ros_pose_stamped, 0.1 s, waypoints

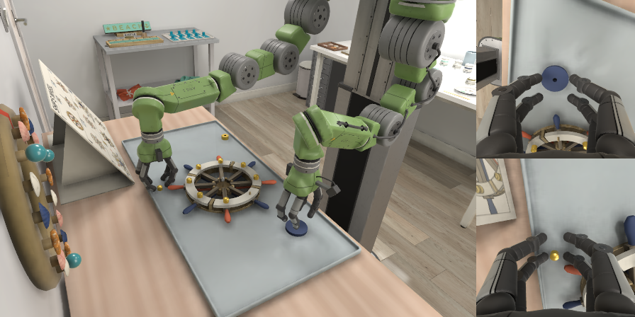R 667 -98 20, 0 -1 -100, -100 0 0, 25, tips 18 -21 147, 18 20 147, -18 20 146, -18 -20 146. L 415 248 55, 0 -1 -100, 97 24 0, 42, tips 19 29 147, 18 -29 147, -18 -29 147, -18 29 147. Base. Camera 881 723 630, -43 -72 -54, -87 50 3
right_pose: {position: {x: 0.6674, y: -0.0980, z: 0.0204}, orientation: {x: 0.706, y: -0.709, z: 0.002, w: 0.002}}
right_gripper: {position: 0.0248}
right_thumb: {thumb_x: 0.0182, thumb_y: -0.0205, thumb_z: 0.1468}
right_index: {index_x: 0.0184, index_y: 0.0202, index_z: 0.1465}
right_middle: {middle_x: -0.0184, middle_y: 0.0202, middle_z: 0.1463}
right_ring: {ring_x: -0.0184, ring_y: -0.0204, ring_z: 0.1463}
left_pose: {position: {x: 0.4148, y: 0.2479, z: 0.0545}, orientation: {x: 0.615, y: 0.788, z: -0.003, w: 0.001}}
left_gripper: {position: 0.0418}
left_thumb: {thumb_x: 0.0188, thumb_y: 0.0288, thumb_z: 0.1465}
left_index: {index_x: 0.0184, index_y: -0.0290, index_z: 0.1469}
left_middle: {middle_x: -0.0184, middle_y: -0.0290, middle_z: 0.1470}
left_ring: {ring_x: -0.0184, ring_y: 0.0288, ring_z: 0.1465}
base: {forward: 0.0000, left: 0.0000, turn_left: 0.000}

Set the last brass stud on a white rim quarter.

right_pose: {position: {x: 0.6676, y: -0.0977, z: 0.0209}, orientation: {x: 0.702, y: -0.712, z: -0.001, w: -0.001}}
right_gripper: {position: 0.0163}
right_thumb: {thumb_x: 0.0182, thumb_y: -0.0155, thumb_z: 0.1468}
right_index: {index_x: 0.0184, index_y: 0.0153, index_z: 0.1465}
right_middle: {middle_x: -0.0184, middle_y: 0.0162, middle_z: 0.1463}
right_ring: {ring_x: -0.0184, ring_y: -0.0163, ring_z: 0.1463}
left_pose: {position: {x: 0.4144, y: 0.2479, z: 0.0541}, orientation: {x: 0.615, y: 0.788, z: -0.003, w: 0.001}}
left_gripper: {position: 0.0410}
left_thumb: {thumb_x: 0.0188, thumb_y: 0.0283, thumb_z: 0.1465}
left_index: {index_x: 0.0184, index_y: -0.0291, index_z: 0.1468}
left_middle: {middle_x: -0.0184, middle_y: -0.0291, middle_z: 0.1469}
left_ring: {ring_x: -0.0184, ring_y: 0.0289, ring_z: 0.1465}
base: {forward: -0.0003, left: -0.0005, turn_left: 0.000}
